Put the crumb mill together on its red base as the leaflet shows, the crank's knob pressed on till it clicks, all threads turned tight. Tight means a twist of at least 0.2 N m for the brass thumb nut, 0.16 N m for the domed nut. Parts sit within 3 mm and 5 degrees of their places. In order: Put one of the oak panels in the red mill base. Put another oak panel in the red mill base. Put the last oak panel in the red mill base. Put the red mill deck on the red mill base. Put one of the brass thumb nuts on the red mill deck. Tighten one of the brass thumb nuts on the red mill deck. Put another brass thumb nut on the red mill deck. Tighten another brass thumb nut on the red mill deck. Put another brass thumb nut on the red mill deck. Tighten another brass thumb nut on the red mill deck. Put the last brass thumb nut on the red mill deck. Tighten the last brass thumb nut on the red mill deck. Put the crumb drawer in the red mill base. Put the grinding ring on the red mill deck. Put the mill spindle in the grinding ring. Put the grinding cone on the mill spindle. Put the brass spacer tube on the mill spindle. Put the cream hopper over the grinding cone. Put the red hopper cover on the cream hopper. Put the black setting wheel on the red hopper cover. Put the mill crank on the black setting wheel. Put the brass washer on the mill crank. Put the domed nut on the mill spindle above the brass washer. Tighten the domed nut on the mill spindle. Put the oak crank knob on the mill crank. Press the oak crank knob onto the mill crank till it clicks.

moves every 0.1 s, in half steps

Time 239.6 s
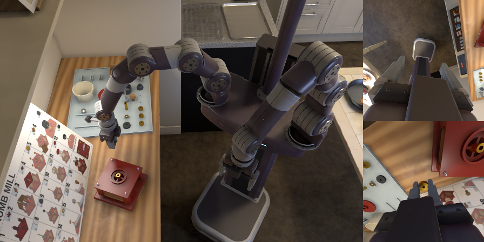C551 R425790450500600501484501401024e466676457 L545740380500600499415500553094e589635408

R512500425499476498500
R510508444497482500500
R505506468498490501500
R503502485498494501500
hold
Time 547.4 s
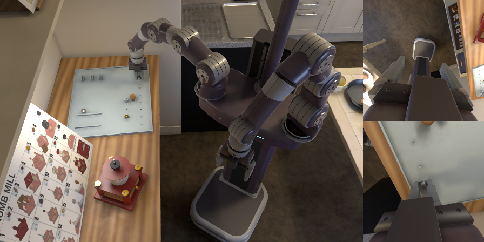C551 R442809572499600500400499500021e477702537 L544739388500600499415500553094e587635416

R492462392499544498500
R493460384497546500500
R495460382497546500500
R495460380497546500500
R494462381497544500500
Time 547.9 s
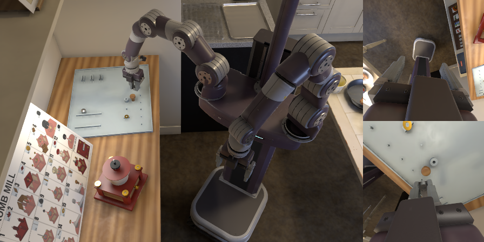C551 R440799542499600501409499542021e472682520 L543740388500600499415500553094e587635416

R494462381497542500500
R494460381497540500500
R494460381497538500500
R495462382497538500500
R495462382496536498500
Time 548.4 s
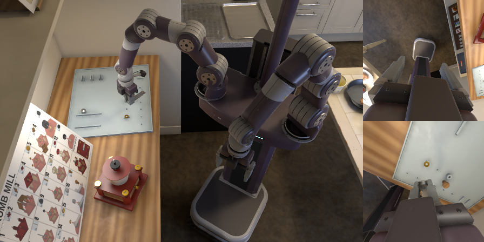C551 R437788509499600501431498573021e470670499 L543740388500600499415500553094e587635416

R494460381496536498500
R495460380497536500500
R496460381496536501500
R496460381496536501500
R494460381497536500500
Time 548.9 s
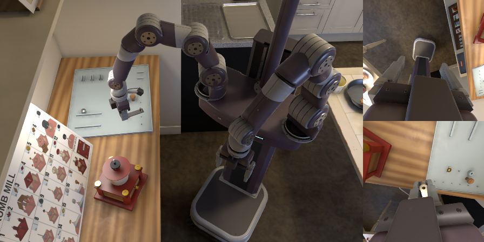C551 R435778477499600501460499592021e473661478 L543740388500600499415500553094e587635416

R494460381497536500500
R495460382497536500500
R495460382497538500500
R495460382496540498500
R495460385496540498500
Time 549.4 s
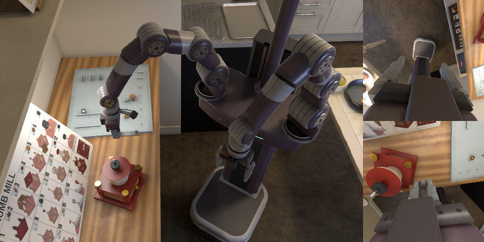C551 R433768445500600501495499600021e477659461 L543740387500600499415500553094e587635416

R497462391497540500500
R496470404497536500500
R497484424497528500500
R498494446498520501500
R501500469498514501500
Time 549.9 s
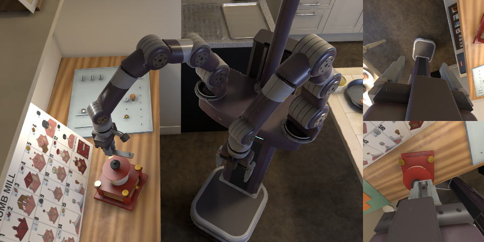C551 R431762422500600501525499597021e478661450 L543740387500600499415500553094e587635416

R501500484
hold
hold
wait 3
R504496502
hold
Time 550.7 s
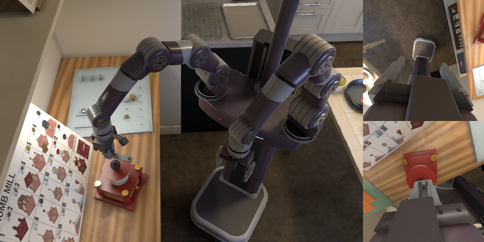C551 R431762420500600500528500596021e478662449 L543740387500600499415500553094e587635416

R504498502
hold
hold
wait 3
R508496497
R511498491
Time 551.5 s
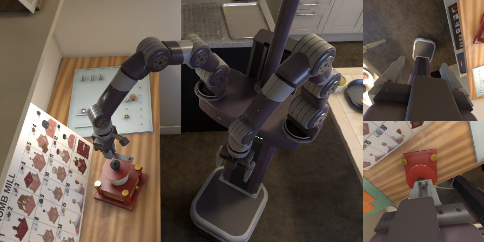C551 R431762419499600500528500596021e478662449 L543740388500600499415500553094e587635416

R517500482500502500500
R522500476
R518500481
R514500489500500497500
R508500497
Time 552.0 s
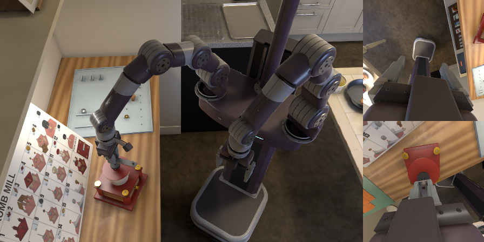C551 R435763414501600501528499596021e480662446 L543740387500600499415500553094e587635416

R503502500
R501508502
R503514500
R503514500
R504514502
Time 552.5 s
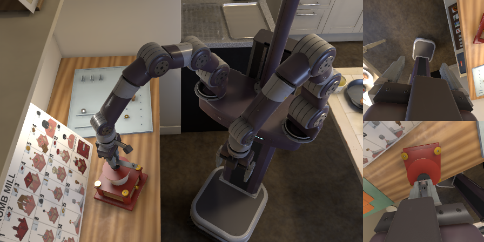C551 R435767414501600500529499596021e479664445 L543740387500600499415500553094e587635416

R504510502
R503506500
hold
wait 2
R504498502
R504500502
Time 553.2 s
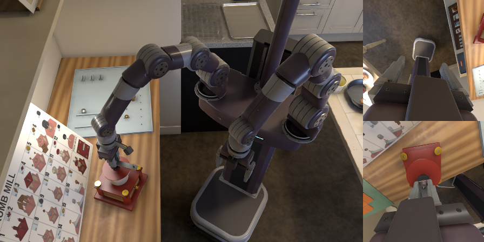C551 R435768415501600500529499596021e478665445 L543740387500600499415500553094e587635416

R503506500
R501510502
R501510502
R504510502
R503506500
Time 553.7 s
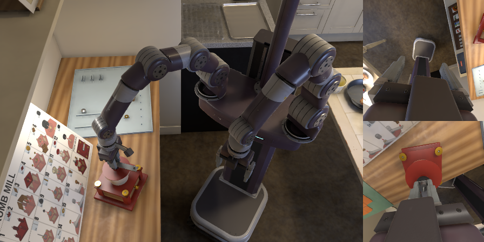C551 R435771415501600501529499596021e477667444 L543740387500600499415500553094e587635416

R503502500
hold
hold
hold
R503502500498500501515
hold
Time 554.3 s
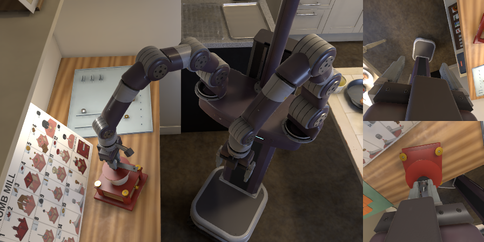C551 R435772415500600500528500596036e477667444 L543740387500600499415500553094e587635416

R503502500500500500500
hold
R504494502
R504488502
R501476502
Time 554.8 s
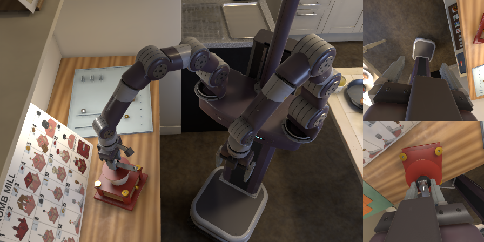C551 R435770415500600500528500596036e478667444 L543740387500600499415500553094e587635416

R501460502
R502450516500504500500
R502450544500510500500
R499472577500516500500
R497506601500522500500
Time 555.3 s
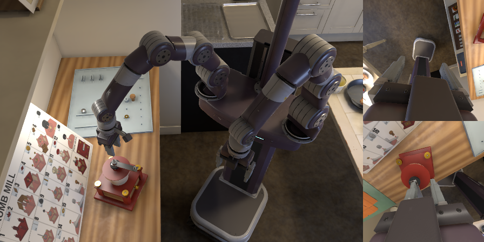C551 R435761427500600499537501593036e481658452 L544740387500600500415500553094e587635416

R495534611502526499500
R494552613502528499500
R495558611503528500500
R495558611501528502500
R497560611501530502500
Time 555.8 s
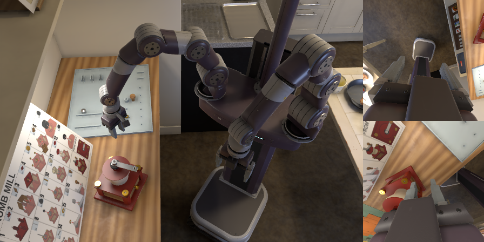C551 R433776457501600499561500579036e474661466 L543740387500600500415500553094e587635416

R497560611501530502500
R496560612503530500500
R495560611503532500500
R496562609501532502500
R495562611501530502500
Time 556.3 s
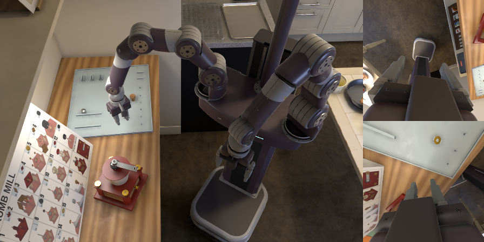C551 R431791484501600499580500560036e465673484 L543740388500600500415500553094e587635416

R495558608502530503500
R497554601502528503500
R499548590503524500500
R500538571503518500500
R498526550501512502500
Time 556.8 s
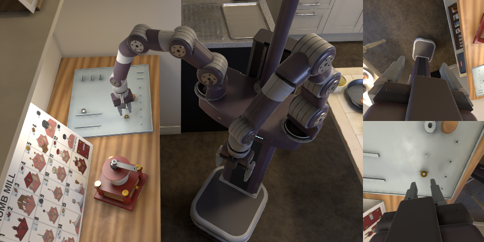C551 R430806511501600499592500539036e462687501 L543740388500600499415500553094e587635416

R499514528501508502500
R501506514
R502502506
hold
hold
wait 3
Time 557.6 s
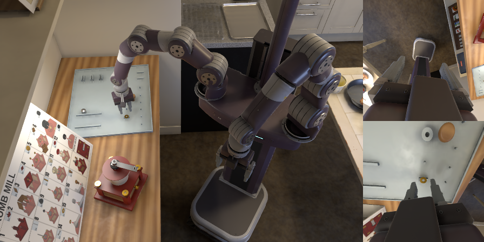C551 R430808513500600500593500536036e462689503 L543740388500600499415500553094e587635416

R502502499
R502508496
R502520493501500502500
R504532492
R504534495
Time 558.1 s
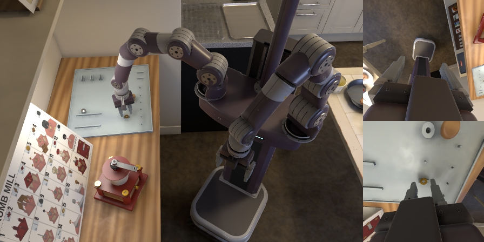C551 R430813512500600500593500537036e461693503 L543740388500600499415500553094e587635416

R502526499
R502516499
R503506500
R503500500
hold
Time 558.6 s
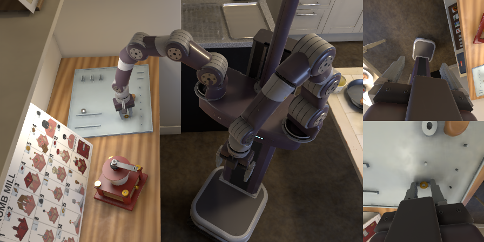C551 R430817512500600500593500537036e460697503 L543740388500600499415500553094e587635416

hold
R503498500500498500464
hold
hold
hold
R502496499
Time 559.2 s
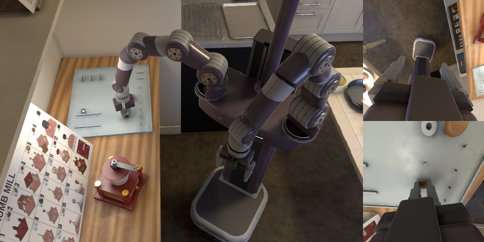C551 R430817512500600500593500537020e460697503 L543740388500600499415500553094e587635416

R502492499
R502482496
R501468492
R501458472500498500500
R500454444500494500500
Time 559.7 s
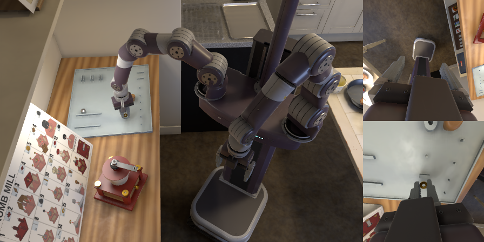C551 R430811509499600500593500538020e461691500 L543740388500600499415500553094e587635416

R497452421500490500500
R494448404499488498500
R492444398499488498500
R489442397499488498500
R490442399497488500500
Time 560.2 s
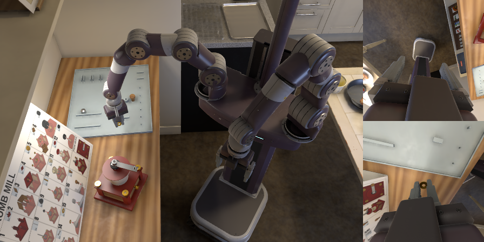C551 R427795481500600501588500548020e462679483 L543740387500600499415500553094e587635416

R490442396497488500500
R493442396497490500500
R494442398499490498500
R498442396499490498500
R502442395497490500500
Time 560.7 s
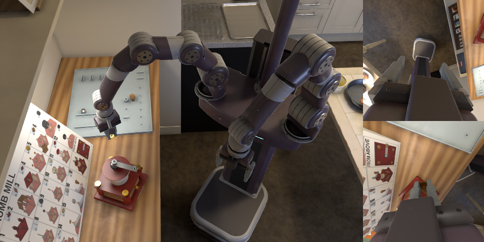C551 R424780453500600501583500556020e468670466 L543740387500600499415500553094e587635416

R509442397497490500500
R516442397499490498500
R522442402500492500500
R530446408500492500500
R530456421497492500500
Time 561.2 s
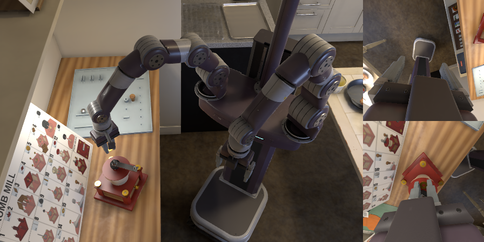C551 R429765426499600501578500563020e476663452 L543740387500600499415500553094e587635416

R527472436497492500500
R520486457
R512498476499498498500
R506502488
hold
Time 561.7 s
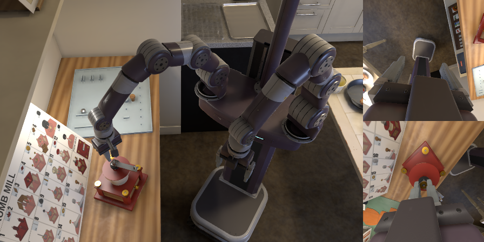C551 R433763417500600500576500566020e479663447 L543740387500600499415500553094e587635416

hold
R503496500
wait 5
R504498499
R508498497
R511498491
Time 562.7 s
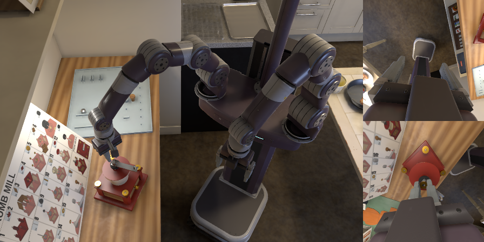C551 R433763417500600500576500565020e479663447 L543740388500600499415500553094e587635416

R513498490
R511500491
R508500494499500498500
R506500498
R503502500
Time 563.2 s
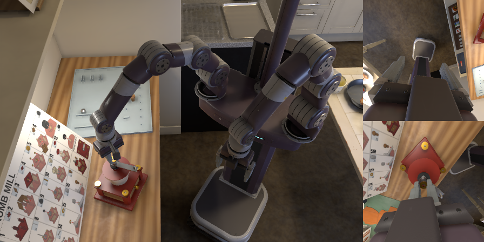C551 R435764415501600500576500565020e479663446 L543740387500600499415500553094e587635416

R501506502
R504510502
R504512502
R503512500
R503508500
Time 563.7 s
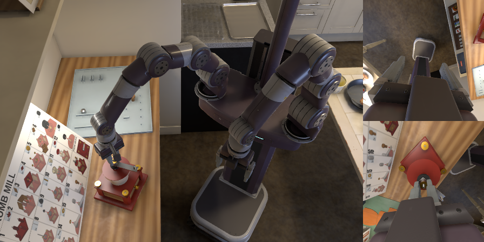C551 R435767415501600500576500565020e478665445 L543740387500600499415500553094e587635416

R503504500
R504502502
hold
hold
R501502502500500500518
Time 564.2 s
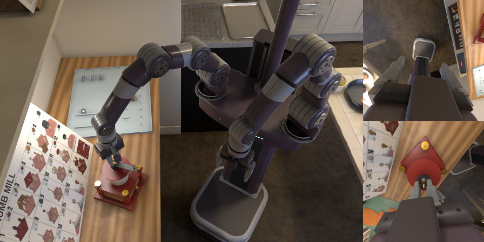C551 R435768415500600500576500565020e478665445 L543740388500600499415500553094e587635416

hold
R504502502
hold
hold
R504490502
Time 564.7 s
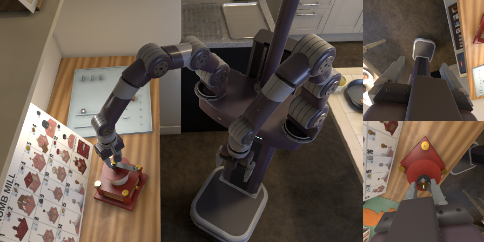C551 R435768415500600500576500565038e478665445 L543740387500600499415500553094e587635416

R501482502500498500500
R498468504500496500500
R491460512500490500500
R471478540501472502500
R449502568501450502500
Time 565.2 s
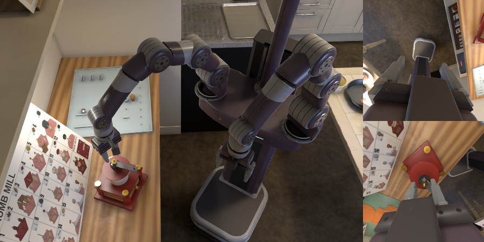C551 R431762419500600500568500574038e478662449 L544740387500600500415500553094e587635416

R439518588500434500500
R442526601501428502500
R449528608502424503500
R459528613502422503500
R466526613501422502500
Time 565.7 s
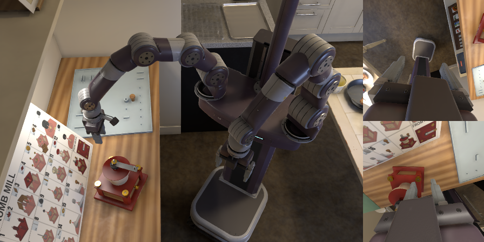C551 R416769446500600500505500600038e468667462 L543740388500600499415500553094e587635416

R467526614501422502500
R469528617502422503500
R471528619502422503500
R472528618504422502500
R477528617504422502500
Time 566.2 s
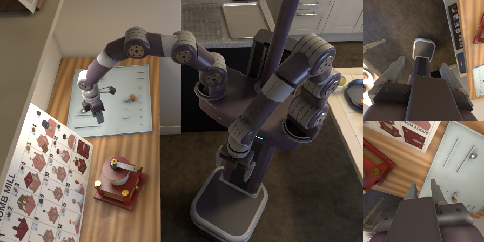C551 R407777478500600499435501576038e461675480 L543740388500600499415500553094e587635416

R478526618502420503500
R478526618501420502500
R480526612503424500500
R485526605504430502500
R488520585502444503500
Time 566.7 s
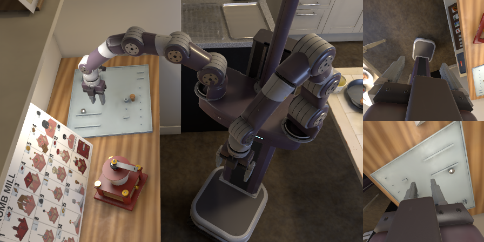C551 R401785509501600500401501513038e457687497 L543740388500600499415500553094e587635416

R490514566502456503500
R495508539501470502500
R499502521501484502500
R500500510
hold
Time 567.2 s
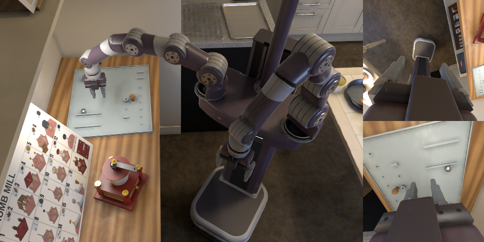C551 R400787520500600500401500488038e456693503 L543740388500600499415500553094e587635416

hold
B501499500
B505492500
B513480500
B521468499
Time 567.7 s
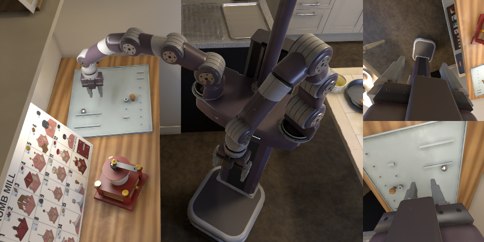C551 R394786520499600500401499489038e451693503 L538739388499600499415499553094e582635416

B525461499
B525461499
B521467500
B514479500
B506492500
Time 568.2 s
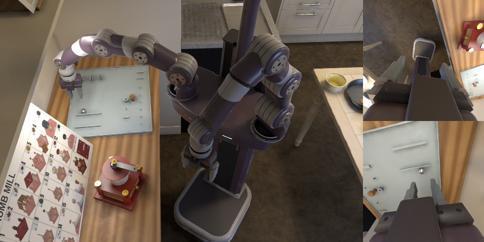C551 R371789520501600500401501489038e430692503 L514740387501600499415501553094e561635416

hold
hold
R500500500500498500500
hold
hold
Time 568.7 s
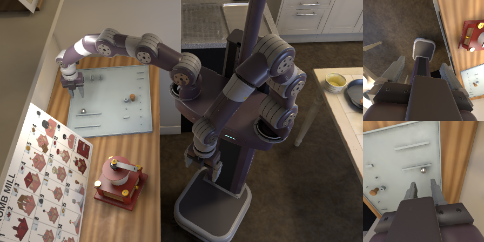C551 R373788520500600500401500488038e430693503 L516740387500600499415500553094e560635416

hold
hold
hold
hold
R501502502 L501500502
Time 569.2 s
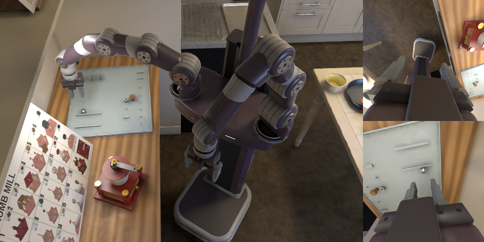C551 R373787519499600500401500488038e430692503 L517740387500600499415500553094e560635416

R500512500e498516501 L500510500e498512501
R502524499e500530500 L500526500e500528500
R504538499e500542500 L503540500e497540500
R503546500e498550501 L504550499e495544496
R503548500e498552501 L504550499e495544496
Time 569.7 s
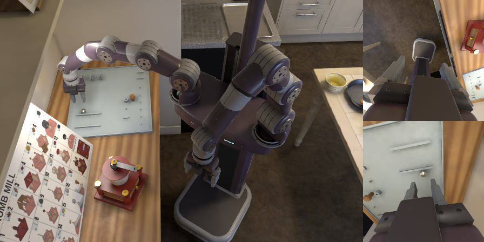C551 R373798519500600500401500488038e430701503 L517750387500600500415500553094e559643415

R503542500e498544501 L503540500e498542501
R503538500e498542501 L503538500e501540502
R503534500e500542500 L503538500e500540500
R503528500e500536500 L503532500e502538503
R503514500e500524500 L503516500e506526505
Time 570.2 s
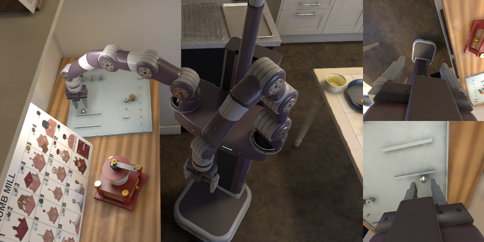C551 R373808519500600500401500488038e430712503 L517760387500600499415500553094e559654415

hold
hold
hold
R502500499
hold
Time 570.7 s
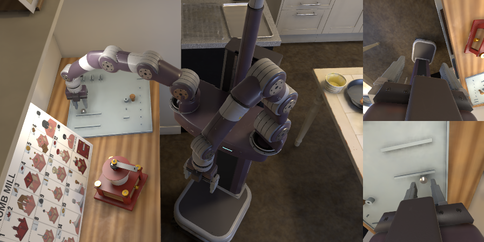C551 R373808519500600500401500488038e430713503 L517760387500600499415500553094e560655416

hold
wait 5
R502504503
R502512506
R503526510500502500500
R501536512
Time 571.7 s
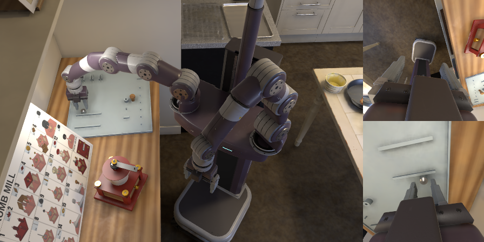C551 R373811521500600500401500488038e429717504 L517760387500600499415500553094e560655416

R502538509500502500500
R502532503
R503522500
R503510500
R503502500
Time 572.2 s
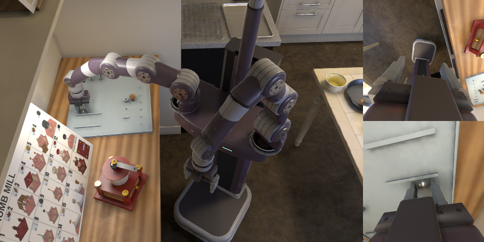C551 R373819522500600500401500489038e429724504 L517760387500600499415500553094e560655416

hold
hold
R503498500500500500495
hold
R502496499500500500495
